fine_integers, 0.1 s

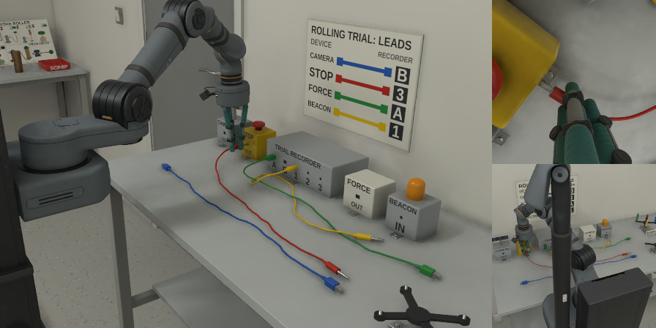R 640 157 51, 6 0 -100, -17 -99 -1, 18. Base. Camera -222 -1114 604, 54 76 -37, 82 -58 0
63996,15710,5098,-31273,2623,-890,1848,0,0,0

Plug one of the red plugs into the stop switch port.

64577,15666,5098,-31271,2625,-889,967,2,10,-1
